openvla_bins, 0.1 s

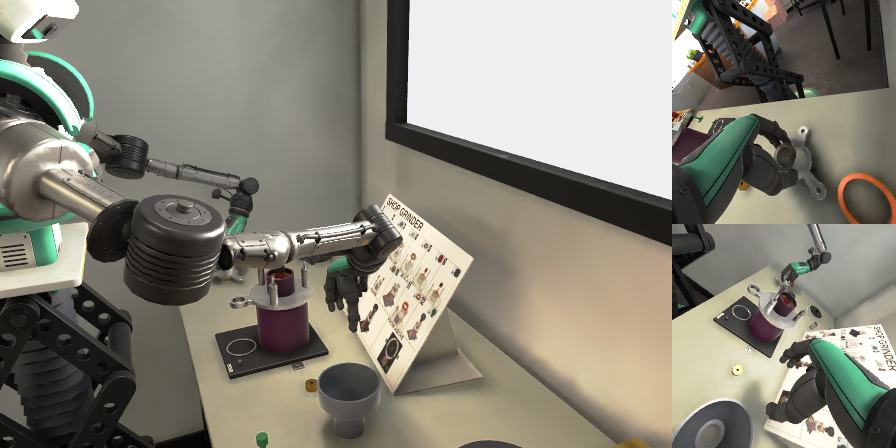R 15 163 939, 2 94 35, -37 -31 87, 64, tips 15 7 124, 24 86 126, 6 86 125, -10 40 66, -21 39 59. L -310 109 1466, 3 94 34, 47 -31 83, 36, tips 15 -21 124, 24 -72 125, 6 -72 125, -9 -40 60, -21 -39 54. Base. Camera 651, -2 -94 -35

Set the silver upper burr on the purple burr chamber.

128 128 128 128 128 128 170 128 128 128 128 128 128 128 128 128 128 128 128 128 128 128 129 122 124 129 127 128 58 128 128 128 128 128 128 128 128 128 128 128 128 128 127 127 128 128 128
